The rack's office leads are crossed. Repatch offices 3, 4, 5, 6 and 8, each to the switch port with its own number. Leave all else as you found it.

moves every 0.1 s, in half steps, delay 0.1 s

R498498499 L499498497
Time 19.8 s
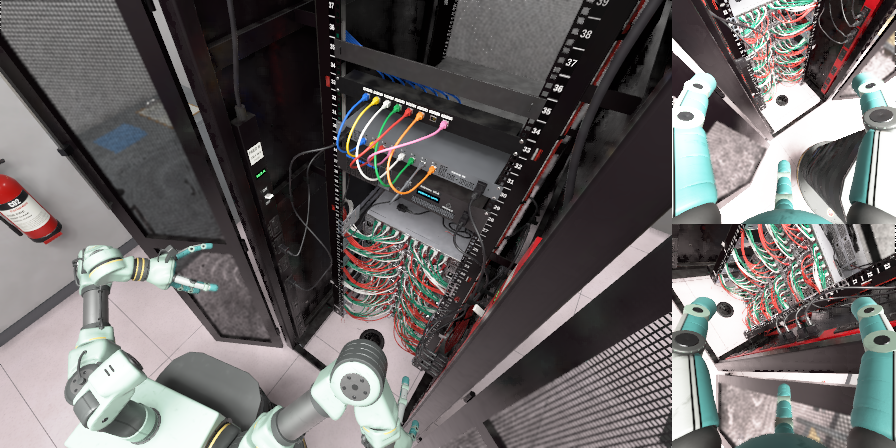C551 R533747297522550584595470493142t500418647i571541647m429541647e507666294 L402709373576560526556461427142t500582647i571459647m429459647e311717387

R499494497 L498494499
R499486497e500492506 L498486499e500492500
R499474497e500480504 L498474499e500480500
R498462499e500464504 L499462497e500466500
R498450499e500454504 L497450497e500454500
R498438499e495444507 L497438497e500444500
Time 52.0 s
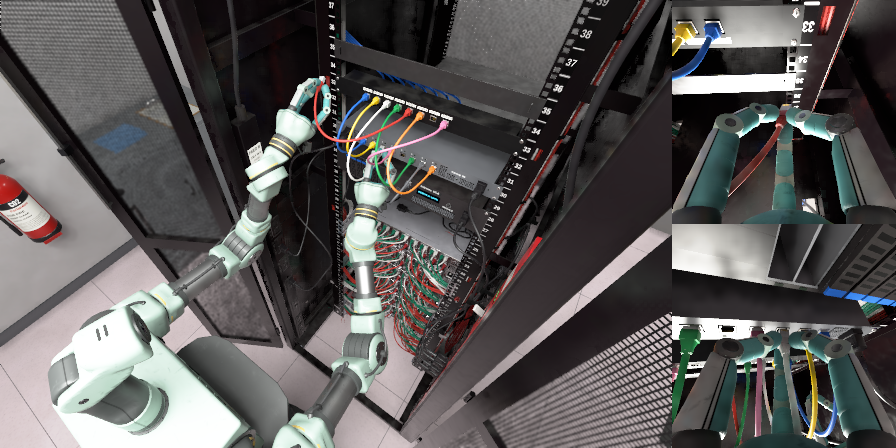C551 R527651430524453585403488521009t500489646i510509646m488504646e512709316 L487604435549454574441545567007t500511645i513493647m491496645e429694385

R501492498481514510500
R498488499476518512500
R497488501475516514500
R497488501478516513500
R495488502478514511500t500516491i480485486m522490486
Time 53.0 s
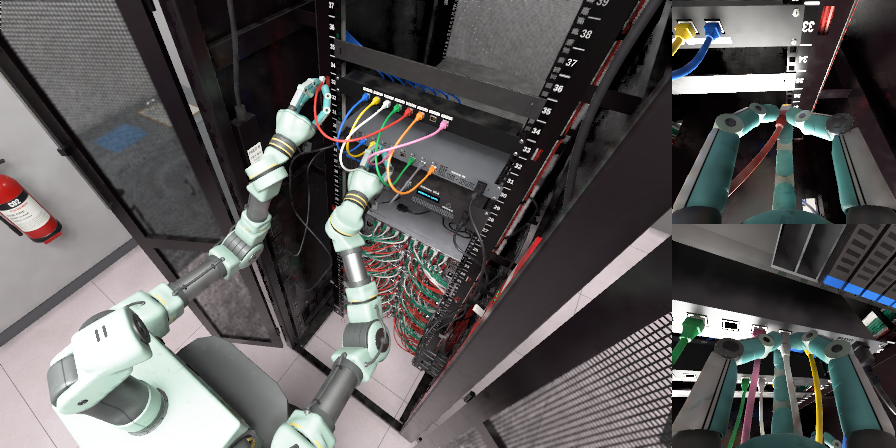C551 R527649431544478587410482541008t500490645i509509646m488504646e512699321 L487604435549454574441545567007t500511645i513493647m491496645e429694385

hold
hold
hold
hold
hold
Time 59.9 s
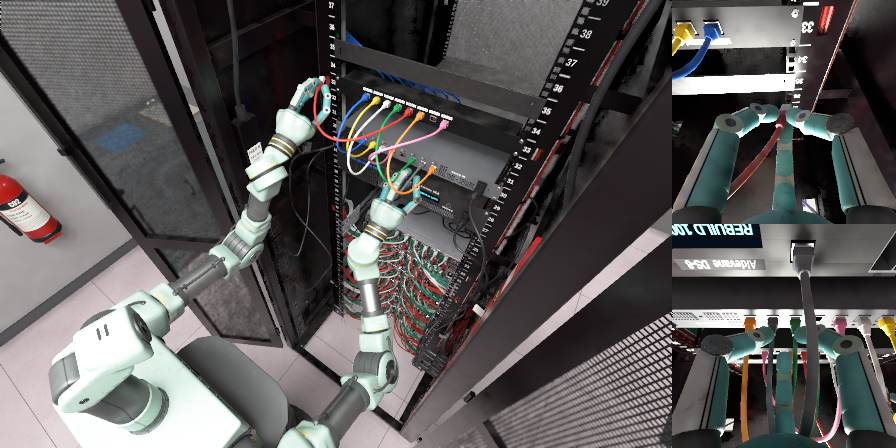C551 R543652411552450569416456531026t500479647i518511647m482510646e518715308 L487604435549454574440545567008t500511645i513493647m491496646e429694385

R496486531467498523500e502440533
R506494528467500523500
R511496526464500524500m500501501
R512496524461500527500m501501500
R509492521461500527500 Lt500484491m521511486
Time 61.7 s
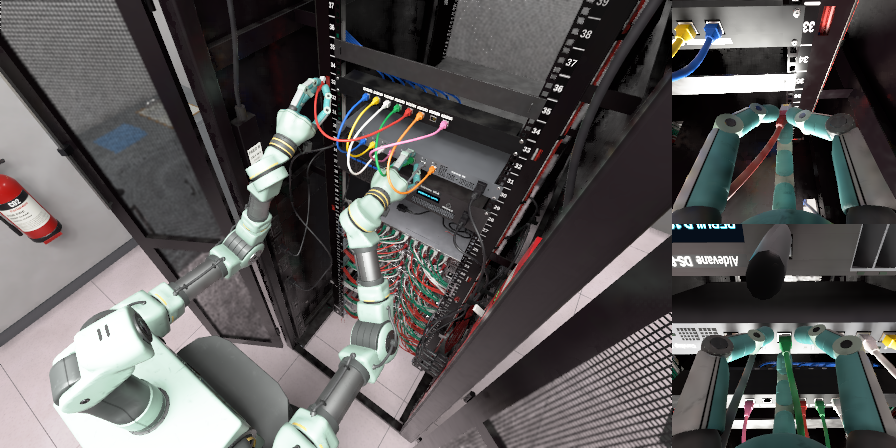C551 R545648420559498581430450550026t500479647i518511647m482511646e517695319 L487604435549454574440545567008t500511645i513493647m491496645e429694385

hold
Rt500505500i496497500m504498500
hold
Rt500505500i495497500
Rt500505500i495498500m504498500
Rt500505500i495498500m504498500
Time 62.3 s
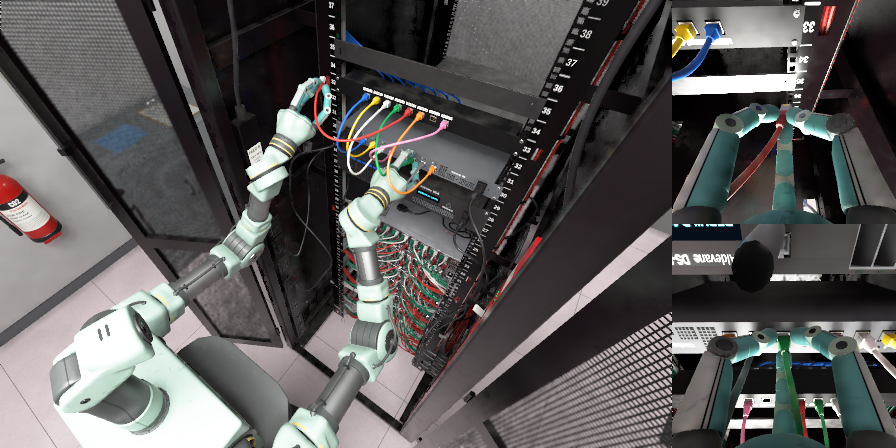C551 R545648420559498581430450550018t500484647i515508647m485509646e517695319 L487604435549454574440545567008t500511645i513493647m491496645e429694385

Rt500500499i499500500
Rt500499499m504498500
Rm504498500
Rm502499500
Rt500511495i486492492m512493492
Rt500521489i474485482m524486482
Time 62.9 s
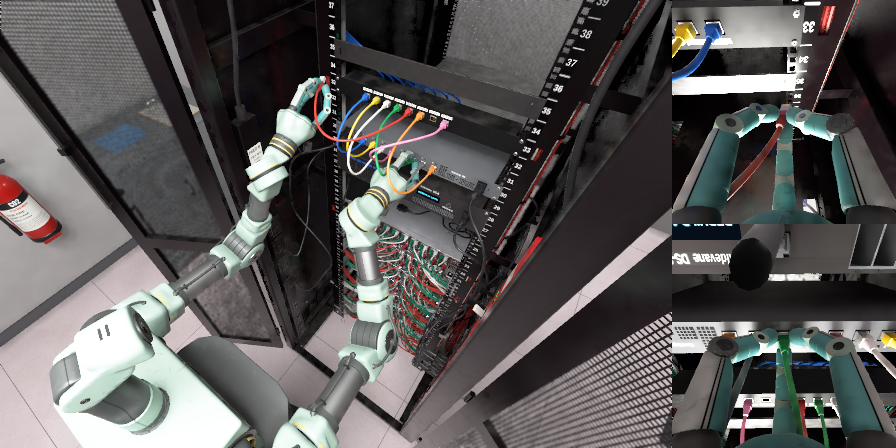C551 R545648420559498581430450550013t500484646i514507647m490506647e517694319 L487604435549454574440545567008t500511645i513493647m491496645e429694385

Rt500527483i466481472m531482472
R493494495
R489492491
R484492485
R480490481
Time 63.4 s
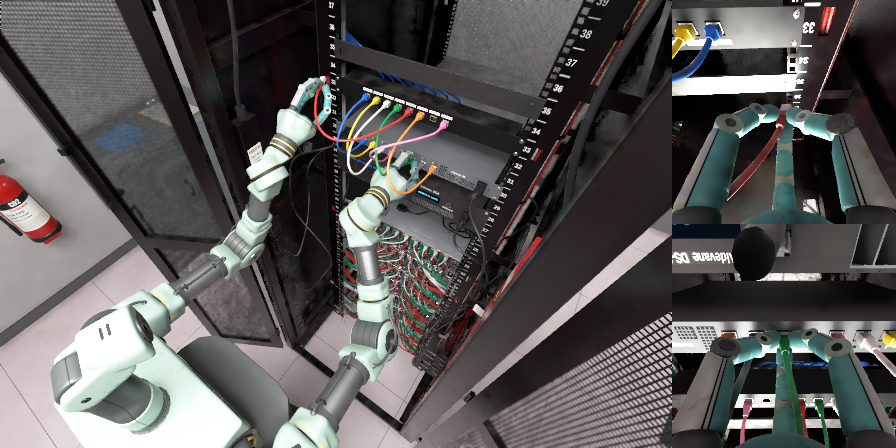C551 R545648420559498581430450550008t500487645i511507646m492505645e517694319 L487604436549455574440545567008t500511645i513493647m491496645e429694385

R477488478497500501500
R473488472
R469492466503500499500
R464498455509500493500
R468502457513500490500
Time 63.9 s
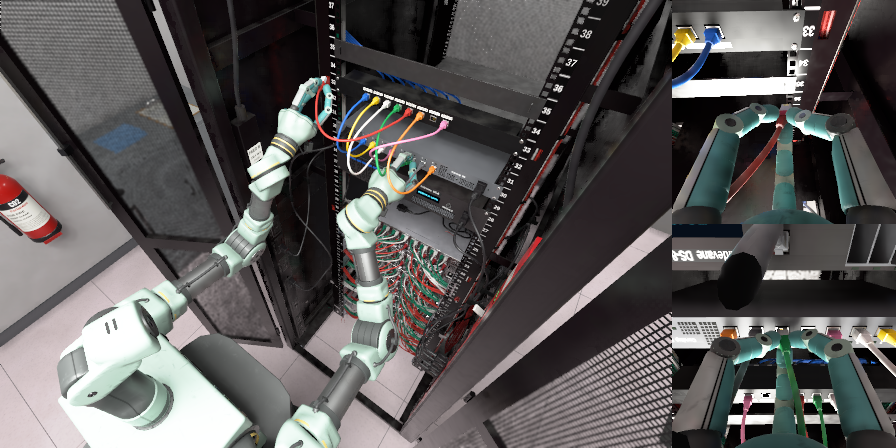C551 R543647417559497581429450550008t500488645i511508646m492505645e517696319 L487604436549455574440545567008t500511645i513493647m491496645e429694385

hold
hold
hold
hold
hold
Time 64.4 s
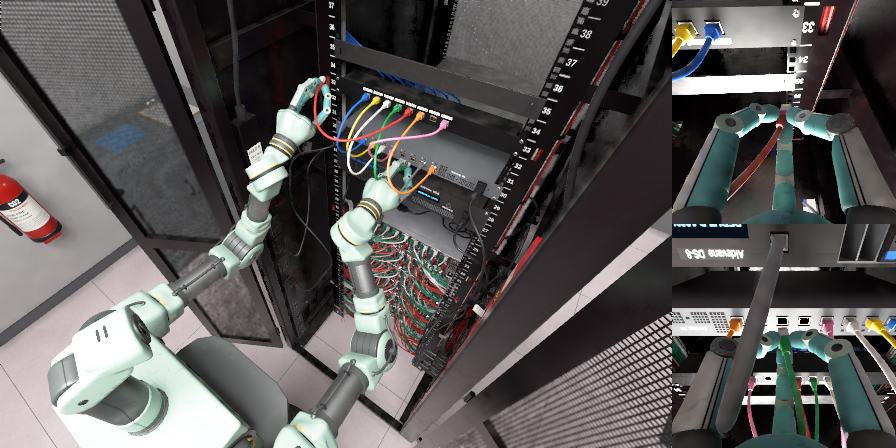C551 R540648414558491581427451547008t500488645i511508646m492505645e517701317 L487604436549455574440545567008t500511645i513493647m491496645e429694385

hold
hold
hold
R494498498
hold
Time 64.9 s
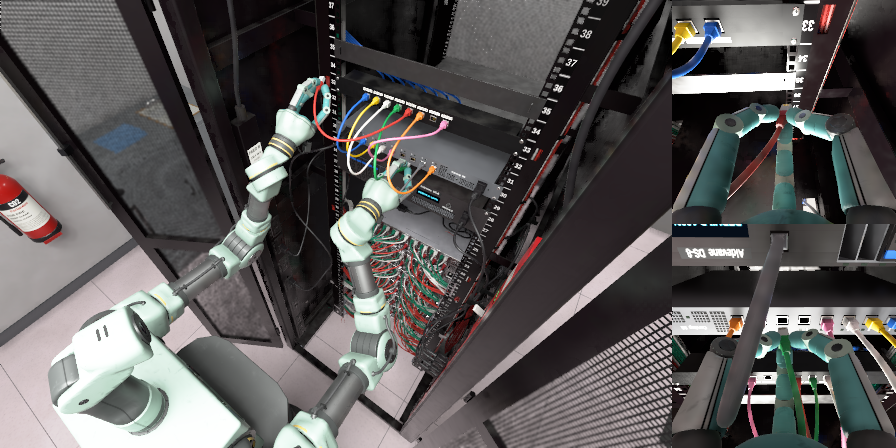C551 R540648413558491581427451547008t500488645i511508646m492505645e517702317 L487603435549454574440545567008t500511645i513493647m491496645e429694385

hold
hold
hold
R496498499507496499500t500523485i469480473m528483475
R495500502515490495500t500522487i471481476m527484478
R494504509523484492500t500521488i472482477m525485479
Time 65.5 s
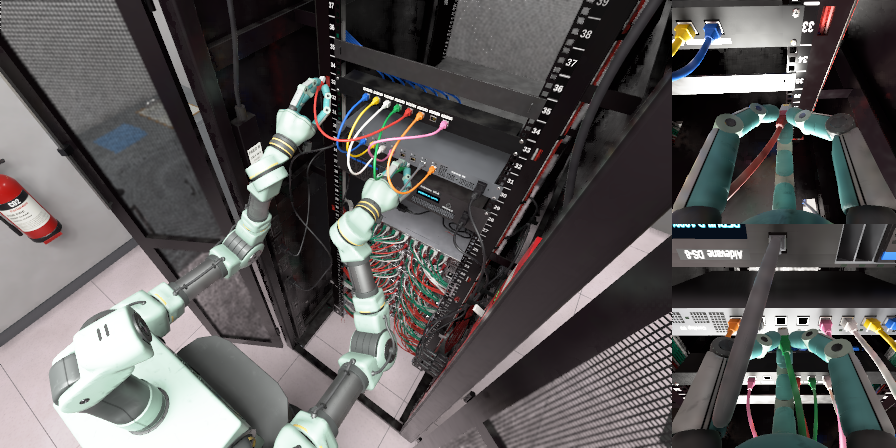C551 R539648413558490581427450547008t500488645i511508646m492505645e517702317 L487604435549454574440545567008t500511645i513493647m491496645e429694385

R496504511529478488500t500520488i473482478m525485480
R495506513531476487500t500520489i473483479m524485481
R493506512534472486500t500519489i474483480m524486481
R491508511534472486500m523486481
R491506511534474486500m523486482
